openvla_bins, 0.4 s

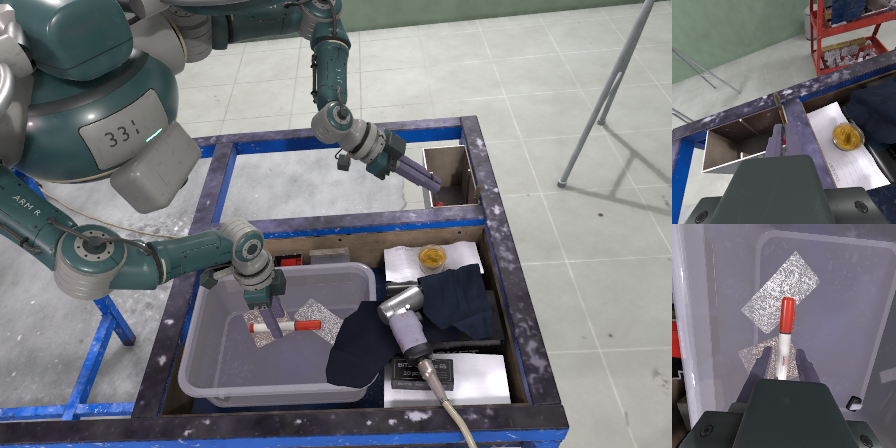R -109 184 1003, 18 69 70, -2 71 -70, 34. L 181 -75 1003, 82 43 37, -18 82 -55, 4. Camera 850, -11 -70 -70

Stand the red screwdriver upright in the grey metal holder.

129 132 133 128 128 128 109 130 143 143 128 128 128 1
